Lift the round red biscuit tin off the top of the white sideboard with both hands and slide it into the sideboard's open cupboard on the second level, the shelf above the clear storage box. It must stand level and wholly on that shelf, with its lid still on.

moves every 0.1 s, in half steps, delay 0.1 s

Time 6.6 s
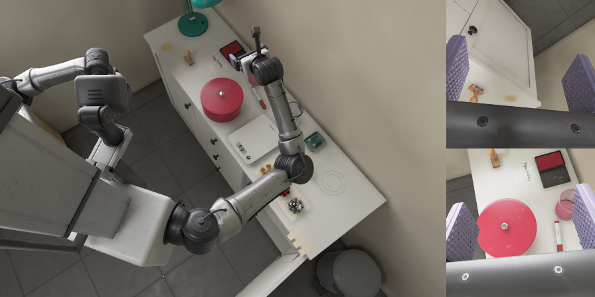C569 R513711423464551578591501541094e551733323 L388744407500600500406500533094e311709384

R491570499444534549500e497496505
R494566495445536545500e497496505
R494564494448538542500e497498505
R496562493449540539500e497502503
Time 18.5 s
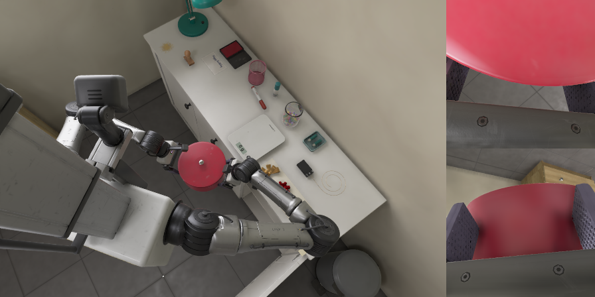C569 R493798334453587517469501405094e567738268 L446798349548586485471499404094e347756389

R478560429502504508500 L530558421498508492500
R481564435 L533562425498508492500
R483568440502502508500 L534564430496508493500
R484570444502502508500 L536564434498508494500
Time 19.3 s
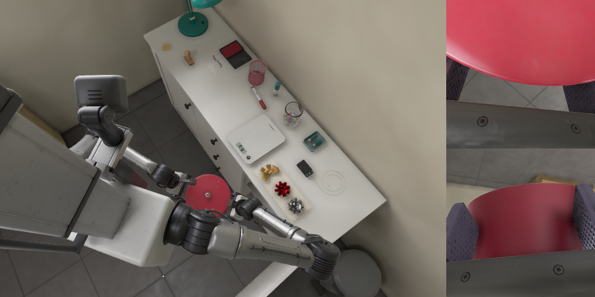C569 R497828306454587520462501407094e565738252 L451829324547586481464498407094e357779373

R484558478504500507500 L535552464498506492500
R483546485504500507500 L532540469
R481530493 L529526474
R479516500502498506500 L527514481
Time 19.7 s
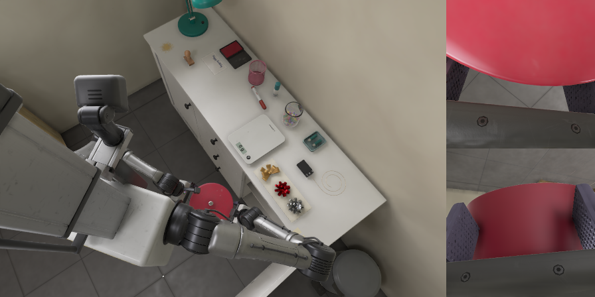C569 R500840300454586521460501408094e563742251 L454841319546586480462498407094e361785366

R477506505 L525502486
hold
hold
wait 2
Re492518496
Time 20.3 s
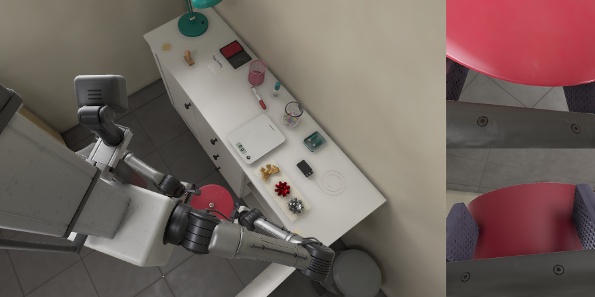C569 R500842299455587521460501408094e563743251 L454843318546586480462498407094e362786365

Re487522485
Re483526480
Re482526476
R474498510e481528474
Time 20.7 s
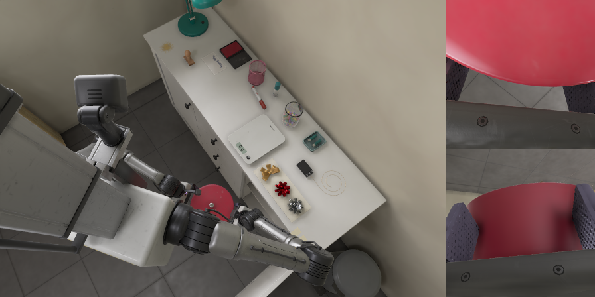C569 R500842299455587521460501408094e561745247 L454843318546586480462498407094e362786365

Re478530471
Re478530471
Re476530470
Re471532467
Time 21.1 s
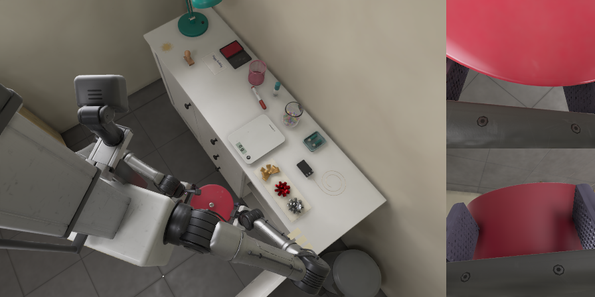C569 R500842299455587521460501408094e558748241 L454843318546586480463498407094e362786365

Re468534464
Re463538462
Re458540459
Re453542456
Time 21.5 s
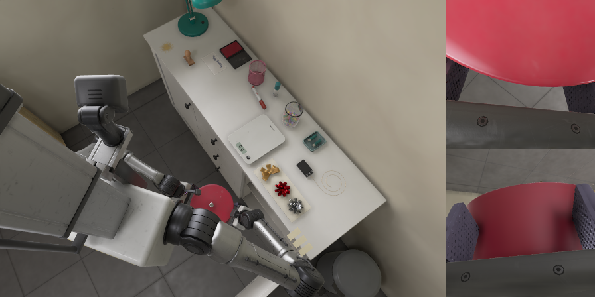C569 R500842300454587521460501408094e553752233 L454843319546587480463499407094e362786365

Re446544454
Re437548455
Re429552455
Re423554457
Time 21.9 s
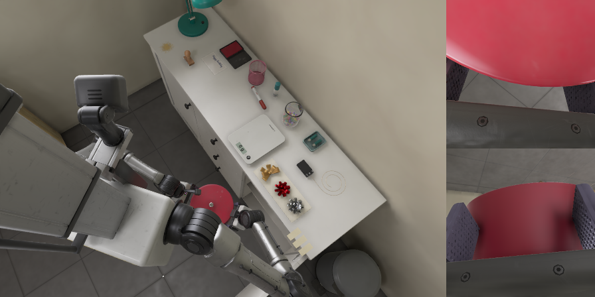C569 R500842300454587521461501408094e544759224 L454843319546587480463499407094e362786365

Re416554462
Re410556468
Re405558473
Re401556479
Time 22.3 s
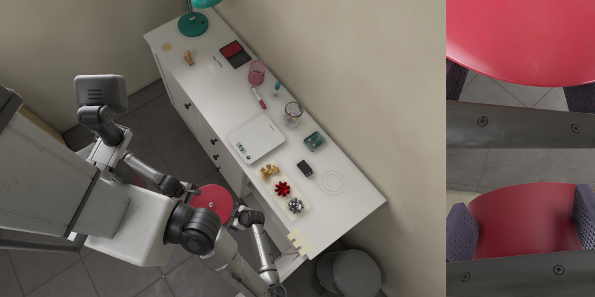C569 R500842300454586521461501408094e528768216 L454843319546587480463499407094e362786365

Re398556488
Re394554496
Re392552505
Re393548513
